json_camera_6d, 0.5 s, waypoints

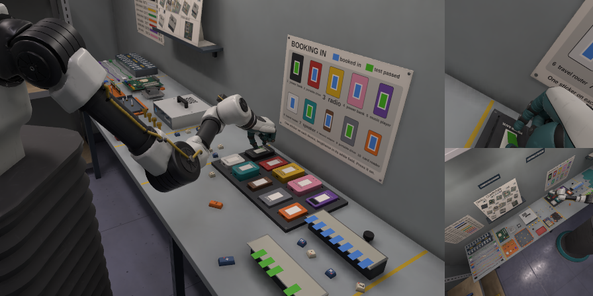R 127 -15 1212, 7 74 67, 86 -39 34, 9, tips 15 29 124, 16 64 125, 6 44 75, -10 40 66, -22 39 60. Base. Camera 634, 1 -87 -49
{"arm": {"position": [0.127, -0.015, 1.212], "rotation": [-0.510, -0.553, 0.659, 0.858, -0.385, 0.341], "gripper": 0.009, "thumb": [0.015, 0.029, 0.124], "index": [0.016, 0.064, 0.125], "middle": [0.006, 0.044, 0.075], "ring": [-0.010, 0.040, 0.066], "little": [-0.022, 0.039, 0.060]}, "base": [0.000, 0.000, 0.000]}

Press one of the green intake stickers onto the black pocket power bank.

{"arm": {"position": [0.125, -0.009, 1.214], "rotation": [-0.473, -0.568, 0.673, 0.864, -0.153, 0.479], "gripper": 0.009, "thumb": [0.015, 0.030, 0.124], "index": [0.015, 0.064, 0.125], "middle": [0.006, 0.044, 0.075], "ring": [-0.011, 0.040, 0.066], "little": [-0.021, 0.039, 0.059]}, "base": [0.000, 0.000, 0.000]}
